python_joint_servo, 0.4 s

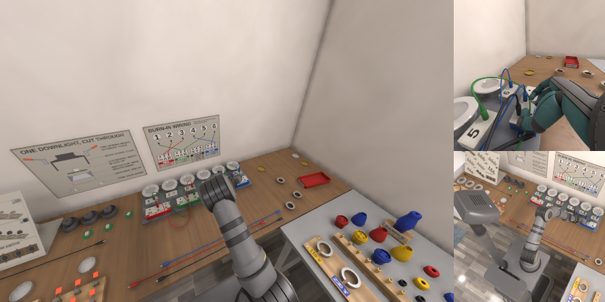R joints -11 54 -26 96 78 -23 26, 612 -196 75, 70 -8 -71, -7 -100 3, 11, tips 14 22 91, 14 56 91, 5 37 62. Torso joints 567. Base. Camera 20 122 757, 75 -34 -57, -42 -91 0
arm.servo_j([-0.186, 0.936, -0.455, 1.669, 1.360, -0.394, 0.461])
arm.gripper.move(0.011)
arm.move_thumb(0.014, 0.022, 0.091)
arm.move_index(0.014, 0.056, 0.091)
arm.move_middle(0.005, 0.037, 0.062)
torso.move(0.567)
base.move(0.000, 0.000, 0.000)

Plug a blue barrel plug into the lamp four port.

arm.servo_j([-0.210, 0.833, -0.473, 1.772, 1.329, -0.396, 0.463])
arm.gripper.move(0.012)
arm.move_thumb(0.013, 0.022, 0.090)
arm.move_index(0.014, 0.056, 0.092)
arm.move_middle(0.005, 0.036, 0.062)
